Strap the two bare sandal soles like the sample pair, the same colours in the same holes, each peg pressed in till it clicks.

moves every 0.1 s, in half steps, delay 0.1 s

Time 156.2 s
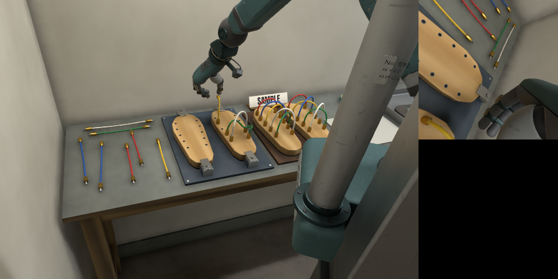C537 R509618467533585541406534506023t515528624i521565625m504566625e561505395

R502502516506466483500
R502500516506466483500
R502500516506466483500
R502500516505466482500
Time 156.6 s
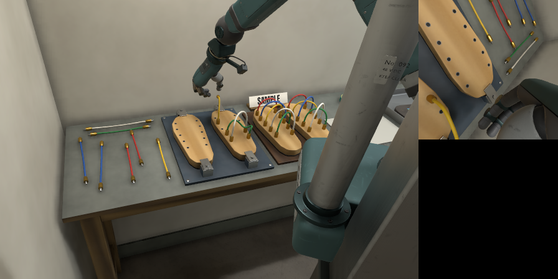C537 R509618470532579553412546485023t515528624i521565625m504566625e560507397

R504502517505464482500
R504502517506464485500
R504502517506466485500
R504500519504466484500
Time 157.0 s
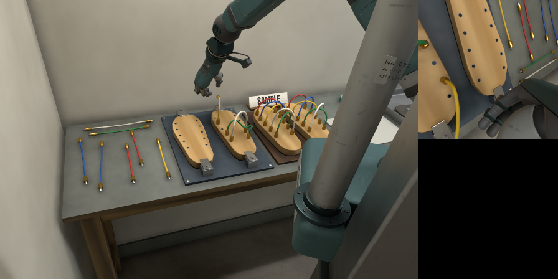C537 R510618474526573563425557466023t515528624i521565625m504566625e560509398

R504500519504464484500
R503500514504472489500
R502500505
hold
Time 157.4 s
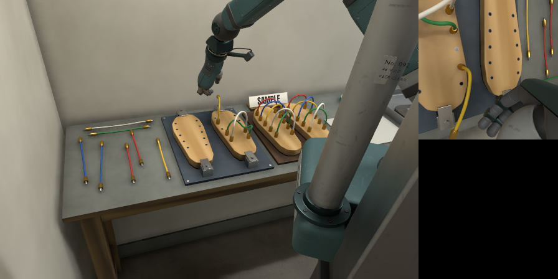C537 R510618478518569570441565452023t515528624i521565625m504566625e559510400

hold
R502504501498498499500
R506520500497490492500
R510536502496482488500
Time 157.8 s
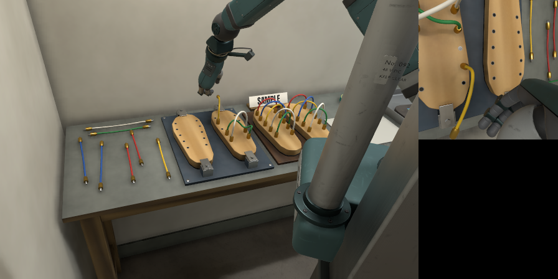C537 R510618478517569571442565451023t515528624i521565625m504566625e559511400

R516542504495484490500
R520538503498490493500
R520530503499498497500
R518522503
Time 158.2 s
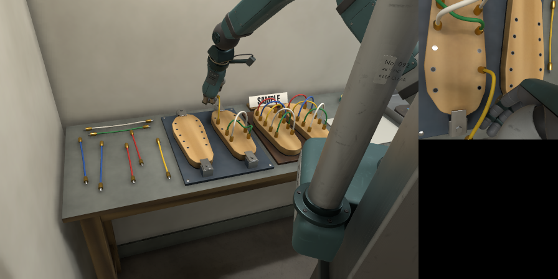C537 R513626478515569571452567444023t515528624i521565625m504566625e558515404

R510512502
R504504501
hold
hold
Rt500503500i501497500m500497500
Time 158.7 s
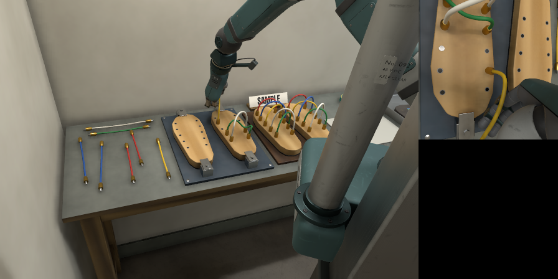C537 R515629479515569570452568444023t515528624i521565625m504566625e558516405

Rt499502501
Rt499503501
Rt500504500i500497500m499497500
Rt501506500m500497500
Rt501506499i500497500m500496500
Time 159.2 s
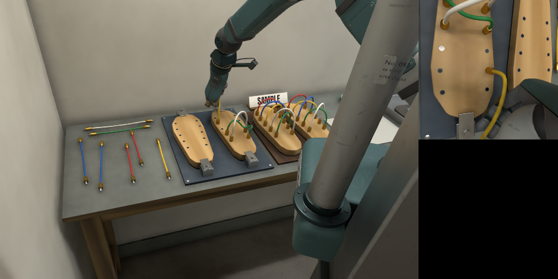C537 R515629479515569570452568444016t515531625i522562625m504563625e558516405

Rt501506499i500497500m500496499
Rt501506499m500496499
Ri500497500m500496499
Ri499497500m500496499
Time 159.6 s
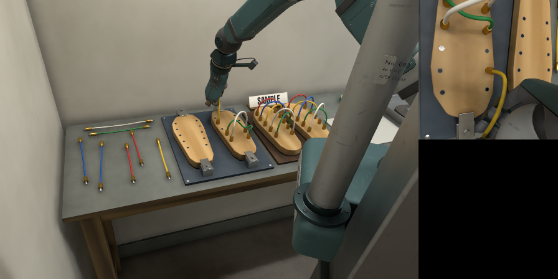C537 R515629479515569570452568444005t516538624i522558625m504558624e558516405

Ri499496499m500496499
Ri499495498m500496498
Ri500495498m500496498
R501488498
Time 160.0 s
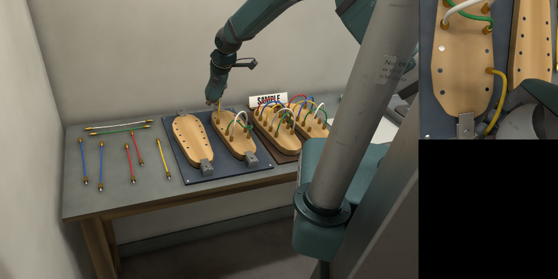C537 R515629479515569570452568444000t516540624i521556625m504553623e558516405

R501472498500502500500
R505468493502512505500i499496499
R507476488504524512500
R510486485504530517500i499496499
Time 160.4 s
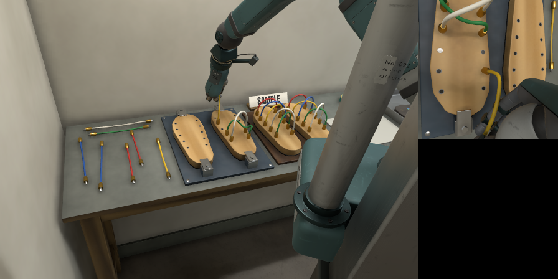C537 R515625478517569570450567446000t516540624i521554624m504550621e559513403

R511494483505532519500i500496498
R511498483505534521500
R511500483503534520500
R511500483503532520500
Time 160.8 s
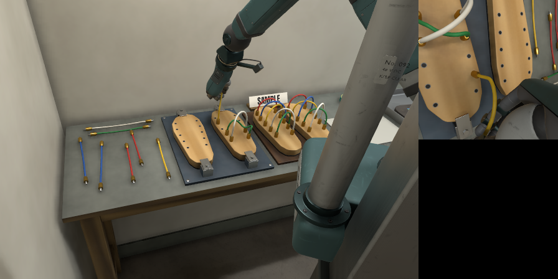C537 R518623475523569568430561462000t516539624i521553624m504550621e562508400

R511500483503532520500
R511500483502532522500
R511500483502530522500
R512498481501530524500
